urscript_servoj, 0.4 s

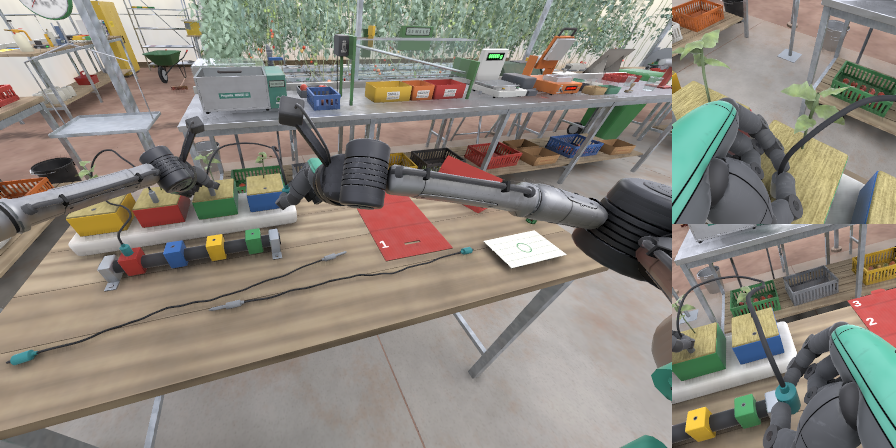R joints 82 52 -75 127 36 -70 125, 518 -47 1091, 36 63 -69, 87 -49 1, 5, tips 18 33 106, 19 60 108, 7 45 62, -10 43 56, -22 42 51. L joints 93 24 -99 61 46 -45 121, 762 118 998, 47 -47 -74, -70 -71 1, 0, tips 18 -37 106, 19 -54 108, 6 -45 63, -10 -43 56, -22 -42 51. Torso joints 285. Base. Head -16 35. Camera 121 -25 1350, 74 -23 -64, -28 -96 2
servoj([1.4297, 0.9009, -1.3156, 2.2182, 0.6243, -1.2236, 2.1883]) # right
rq_move(242) # right
set_thumb([0.018, 0.033, 0.106]) # right
set_index([0.019, 0.060, 0.108]) # right
set_middle([0.007, 0.045, 0.062]) # right
set_ring([-0.010, 0.043, 0.056]) # right
set_little([-0.022, 0.042, 0.051]) # right
servoj([1.6150, 0.4223, -1.7364, 1.0687, 0.8022, -0.7903, 2.1097]) # left
rq_move(255) # left
set_thumb([0.018, -0.037, 0.106]) # left
set_index([0.019, -0.054, 0.108]) # left
set_middle([0.006, -0.045, 0.063]) # left
set_ring([-0.010, -0.043, 0.056]) # left
set_little([-0.022, -0.042, 0.051]) # left
set_torso([0.285])
set_base([0.000, 0.000, 0.0000])
set_head([-0.2833, 0.6122])

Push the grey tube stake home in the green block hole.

servoj([1.4098, 0.8990, -1.3243, 2.1579, 0.6373, -1.1184, 2.1154]) # right
rq_move(255) # right
set_thumb([0.018, 0.037, 0.103]) # right
set_index([0.020, 0.053, 0.103]) # right
set_ring([-0.010, 0.044, 0.055]) # right
set_little([-0.021, 0.042, 0.051]) # right
servoj([1.6161, 0.4262, -1.7351, 1.0720, 0.8045, -0.7929, 2.1061]) # left
rq_move(230) # left
set_thumb([0.017, -0.028, 0.107]) # left
set_index([0.017, -0.066, 0.108]) # left
set_middle([0.006, -0.043, 0.071]) # left
set_ring([-0.010, -0.040, 0.062]) # left
set_little([-0.021, -0.040, 0.056]) # left
set_base([0.000, 0.000, -0.0003])
